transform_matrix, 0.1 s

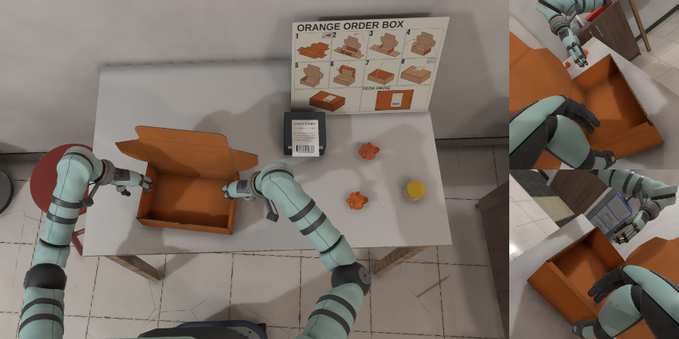R 516 -136 108, 7 -1 -100, 19 98 0, 36, tips 13 15 104, 17 64 105, 3 64 105. L 541 142 115, -10 1 -99, -17 98 2, 36, tips 13 -15 104, 17 -64 105, 3 -64 105. Base. Camera 150 -192 1326, 34 1 -94, -3 -100 -3
right matrix: -0.979 0.190 0.069 0.516 0.190 0.982 -0.015 -0.136 -0.071 -0.001 -0.998 0.108; gripper: 0.036; thumb: 0.013 0.015 0.104; index: 0.017 0.064 0.105; middle: 0.003 0.064 0.105
left matrix: -0.980 -0.171 -0.103 0.541 -0.173 0.985 0.006 0.142 0.100 0.024 -0.995 0.115; gripper: 0.036; thumb: 0.013 -0.015 0.104; index: 0.017 -0.064 0.105; middle: 0.003 -0.064 0.105
base: 0.000 0.000 0.000

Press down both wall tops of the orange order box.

right matrix: -0.979 0.190 0.068 0.515 0.190 0.982 -0.015 -0.137 -0.070 -0.002 -0.998 0.107; middle: 0.003 0.063 0.105
left matrix: -0.994 0.097 0.046 0.561 0.097 0.995 0.000 0.152 -0.046 0.004 -0.999 0.105; middle: 0.004 -0.064 0.105
